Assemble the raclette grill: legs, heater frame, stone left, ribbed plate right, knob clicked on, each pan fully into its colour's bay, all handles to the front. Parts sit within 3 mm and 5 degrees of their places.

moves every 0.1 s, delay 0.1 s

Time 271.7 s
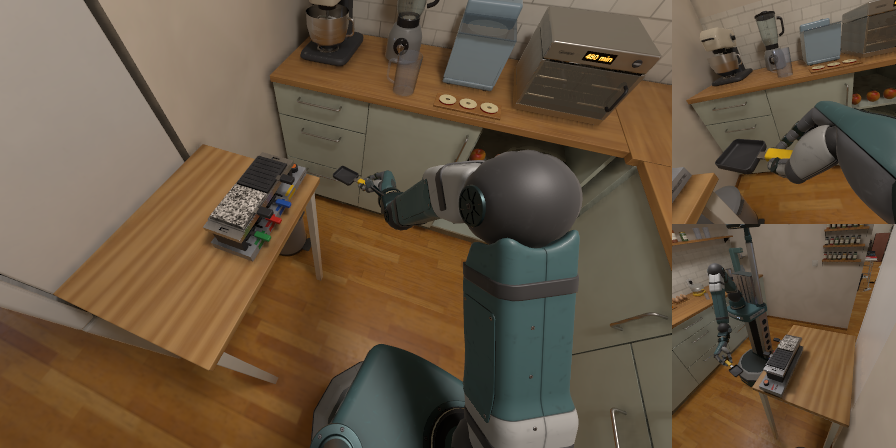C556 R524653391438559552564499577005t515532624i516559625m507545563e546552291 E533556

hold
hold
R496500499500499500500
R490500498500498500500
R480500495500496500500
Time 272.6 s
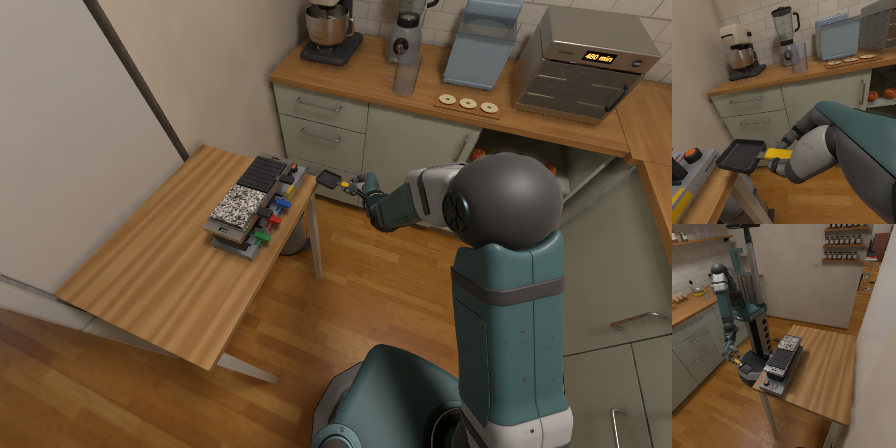C556 R509653387433559546556499583005t515532624i516559625m507545563e541552290 E533556

R453501489500492501500
R458502495500493500500
R464504502500494500500
R468505508500495500500
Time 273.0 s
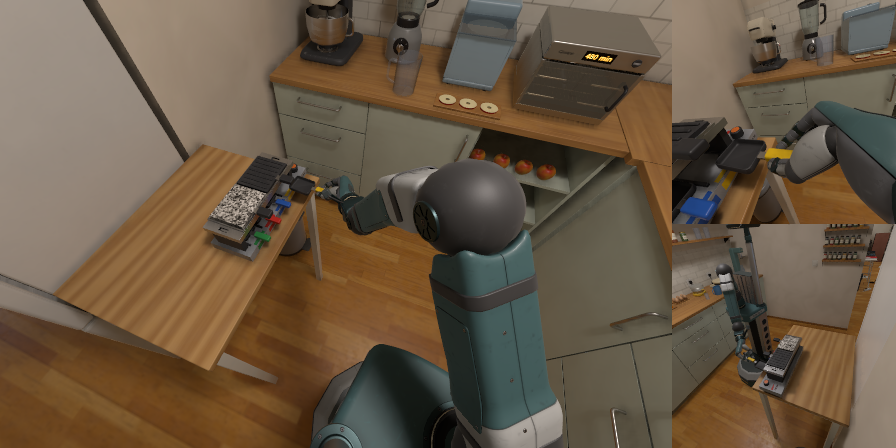C556 R490654384428559538546499589005t515532624i516559625m507545563e534553289 E533556

R471506510500496500500
R478505508501497500500
R487502505501498500500
R494500502
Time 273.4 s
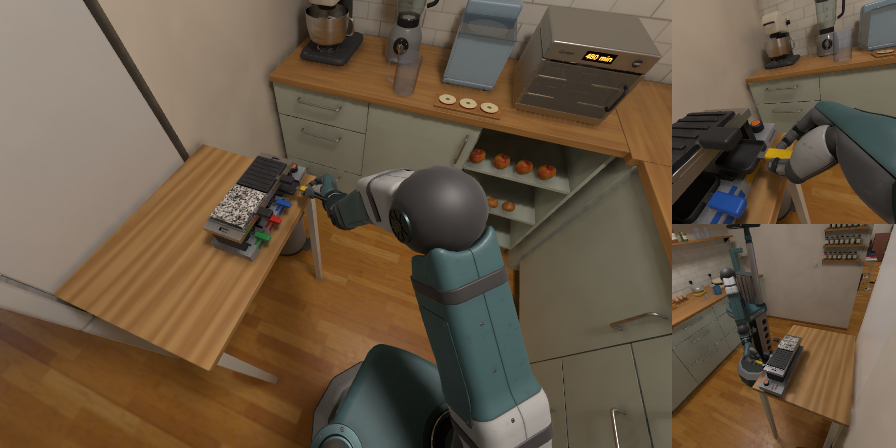C556 R479656387427559534541499591005t515532624i516559625m507545563e528558292 E533556

hold
R500500500500500500500
hold
R500500500
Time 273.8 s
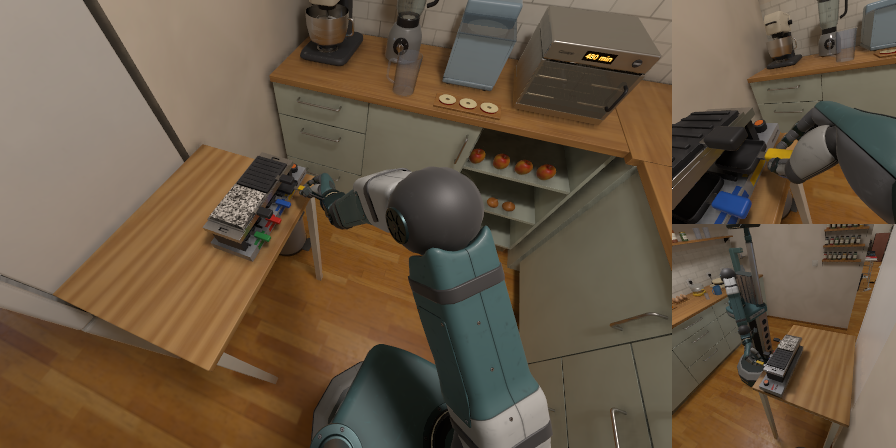C556 R478656388427559534541499591005t515532624i516559625m507545563e528559293 E533556

R496500502
R490501505499499501500
R485503508
R483503509499499501500
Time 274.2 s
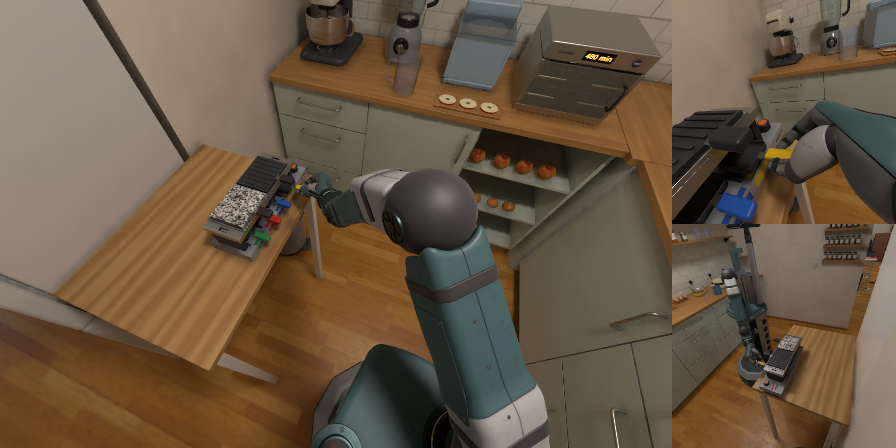C556 R475657389426559533540500592005t515532624i516559625m507545563e527560293 E533556

R483503508499499501500
R484504507499499501500
R489505505
R495506503i503481493
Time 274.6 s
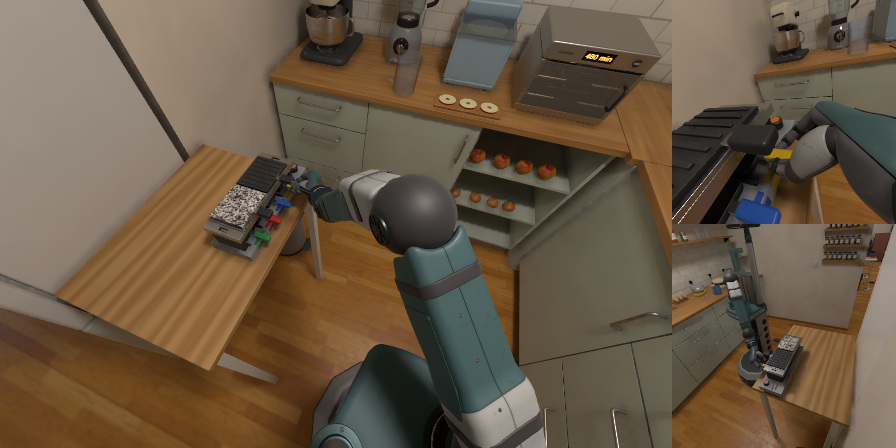C556 R468659393425558530538502592005t515532624i516559625m507545563e524565296 E533556

R498503500500500500500
R499502499t501518494
R499501498
R499501499
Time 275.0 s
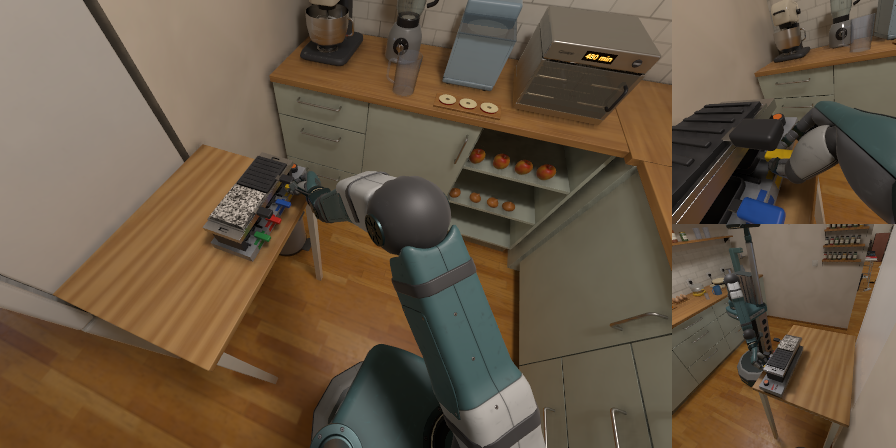C556 R467660393424558530538502592005t515532624i516559625m507545563e523566297 E533556

R500501500
R500501501500500500500
R500501500
hold
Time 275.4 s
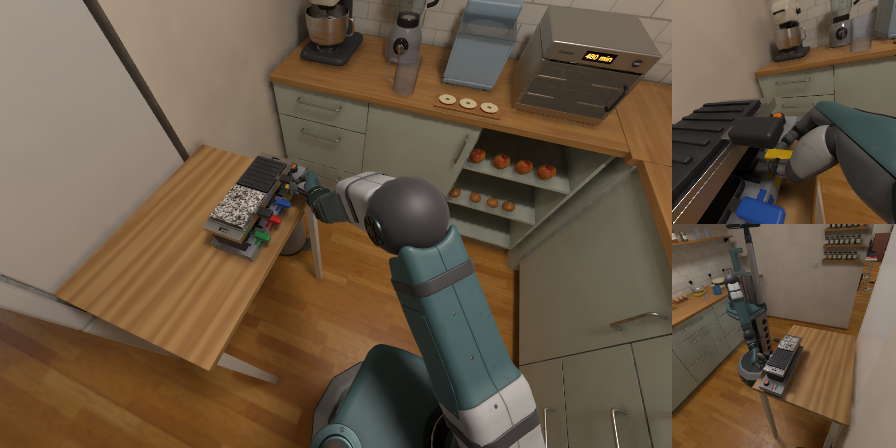C556 R467661393424558530538502592005t514532624i516559625m507545563e522567297 E533556

hold
hold
R500500500t501509498i502490497
Rt499500500i500499500
Rt500498500i500502500
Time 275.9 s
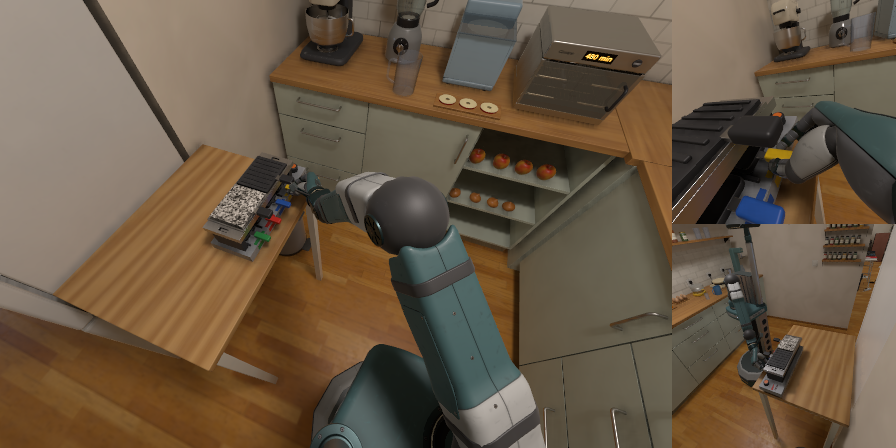C556 R467661393424558530538502592006t514531624i516559625m507545563e522567297 E533556

Rt500496500i499504500
Rt501493500i500508500m500500502
Ri500508500m500499505
Rt501497500i500505500m499499504
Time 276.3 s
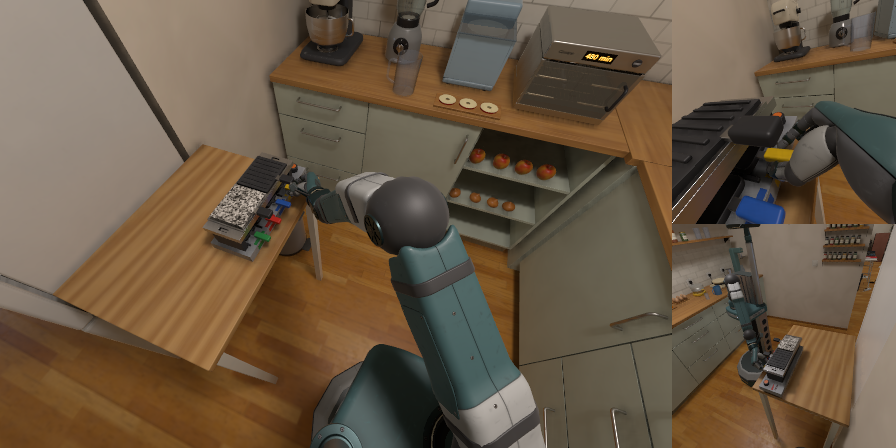C556 R467661393424558530538502592014t514526624i515566626m507545564e522567297 E533556

Rm499499507
Rt500501500m499500506
R501499500m500500502
Rm500500502
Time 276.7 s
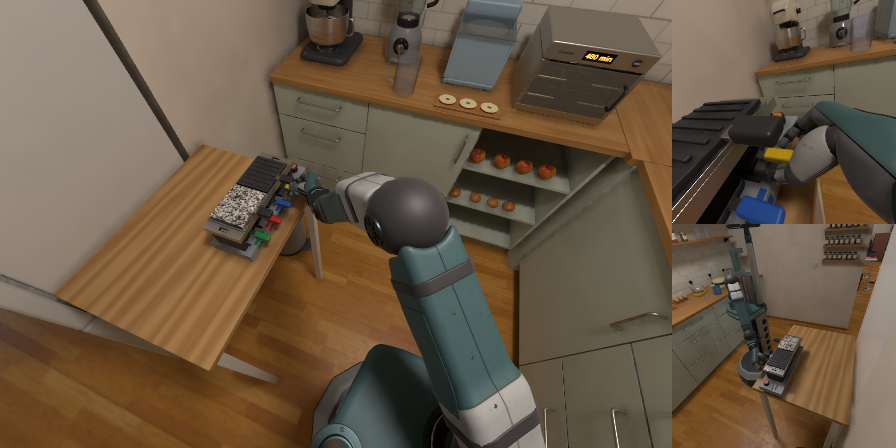C556 R467661393424558530538502593017t515525624i515569626m506543572e522567297 E533556

R501499499m500500502
R501499499
hold
Rm500500501
hold
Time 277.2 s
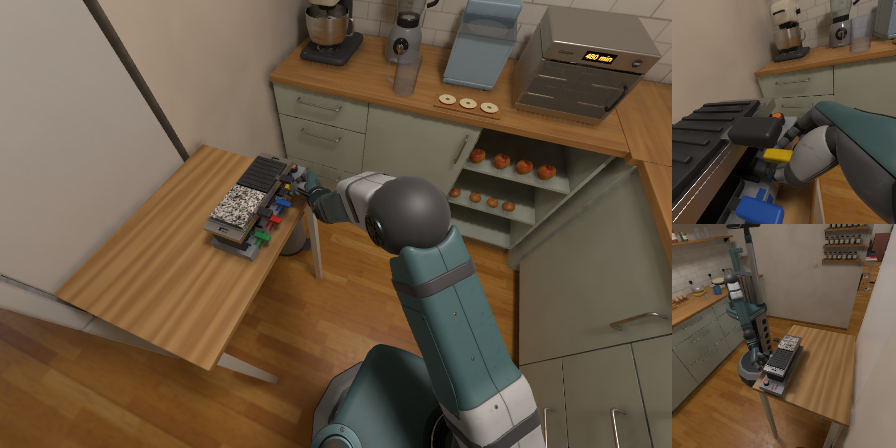C556 R467660393424558530538502592016t515525624i515569626m506543574e523566297 E533556

hold
R506499498500501500500
R512498495
R521495492500502500500
R527492488500503500500
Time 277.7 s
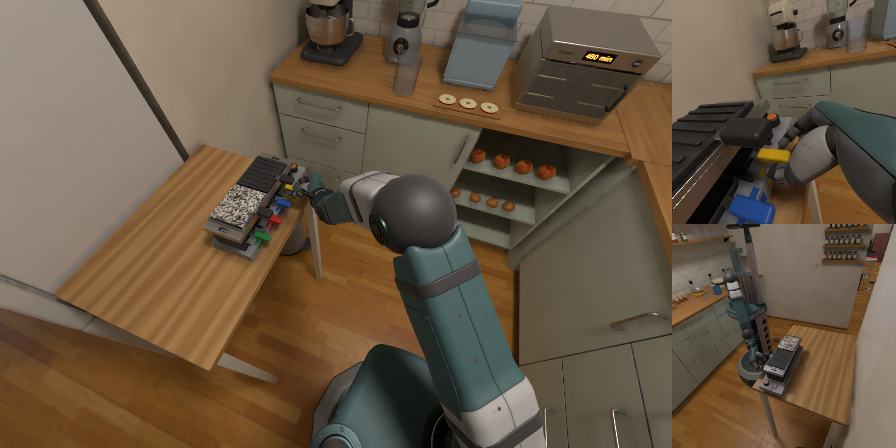C556 R471660392425558531539502592016t515525624i515569626m506543574e524565296 E533556

R531486483500504500500
R531479479500504500500
R529476478500503500500
R526477480500503500500
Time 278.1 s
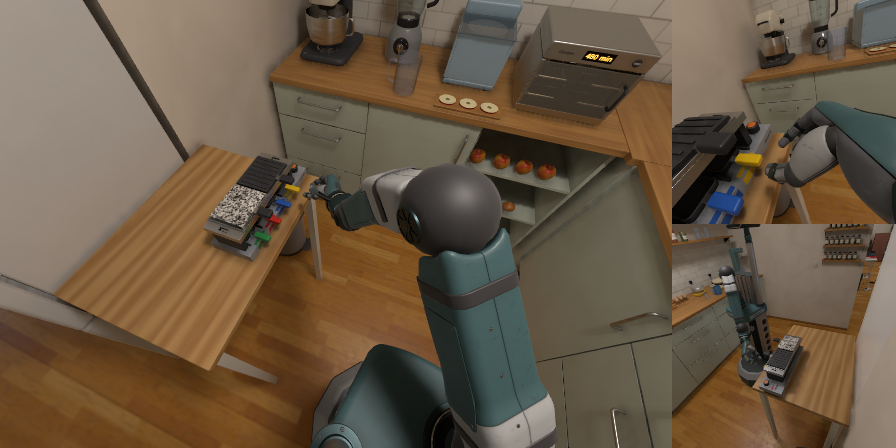C556 R484653384427558535544502590016t515525624i515569626m506543574e530556291 E533556

R519483485
R511490491500501500500
R505496496
R501499499
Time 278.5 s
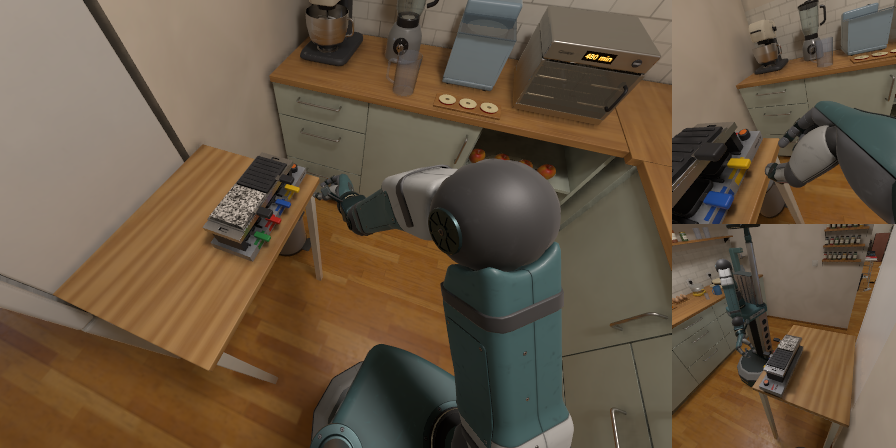C556 R491647379428558537547501588016t515525624i515569626m506543574e535548283 E533556

hold
hold
hold
hold
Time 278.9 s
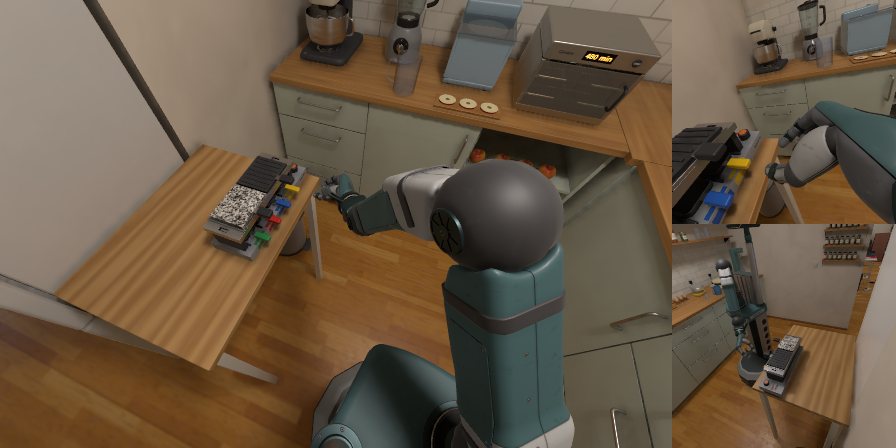C556 R491647378428558537547501588016t515525624i515569626m506543574e535548283 E533556

hold
hold
hold
hold
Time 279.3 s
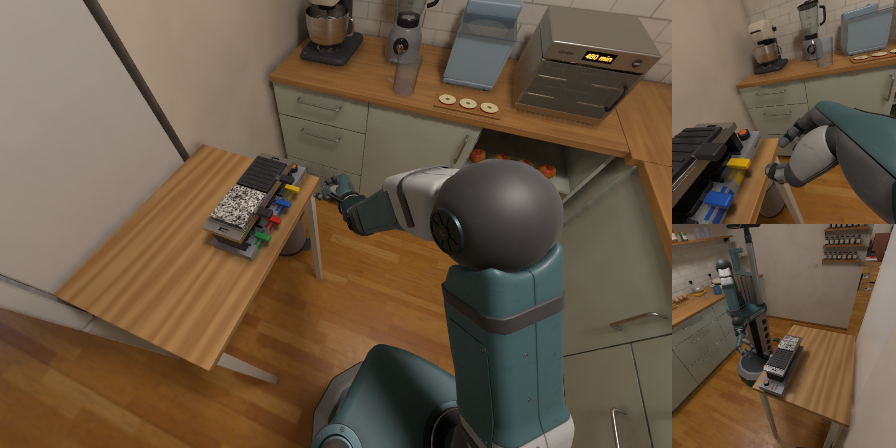C556 R491647378428558537547501588016t515525624i515569626m506543574e535548283 E533556

done
